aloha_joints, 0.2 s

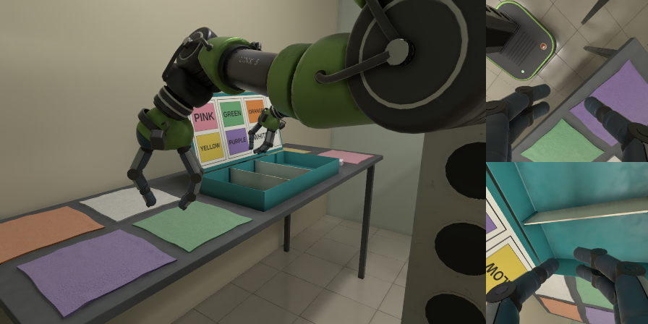R joints 35 7 83 50 -49 139, 575 -417 165, 36 27 -89, -93 16 -33, 17, tips 0 -18 146, 12 16 146, -12 17 146. L joints -18 -35 134 -34 -75 -122, 296 215 211, 3 0 -100, 79 61 2, 40, tips 0 29 146, 12 -28 146, -12 -28 146. Torso joints 784. Base. Camera -130 550 399, 60 -76 -23, -79 -62 0
[-0.311, -0.607, 2.334, -0.593, -1.307, -2.131, 0.31, 0.000, 0.029, 0.146, 0.012, -0.028, 0.146, -0.012, -0.028, 0.146, 0.611, 0.120, 1.457, 0.881, -0.855, 2.427, 0.14, 0.000, -0.018, 0.146, 0.012, 0.016, 0.146, -0.012, 0.017, 0.146, 0.784, 0.000, 0.000, 0.000]

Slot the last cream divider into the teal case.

[-0.311, -0.607, 2.334, -0.593, -1.307, -2.131, 0.32, 0.000, 0.030, 0.145, 0.012, -0.028, 0.146, -0.012, -0.028, 0.146, 0.584, 0.229, 1.378, 0.742, -1.020, 2.514, 0.14, 0.000, -0.018, 0.146, 0.012, 0.016, 0.146, -0.012, 0.016, 0.146, 0.784, 0.000, 0.000, 0.000]
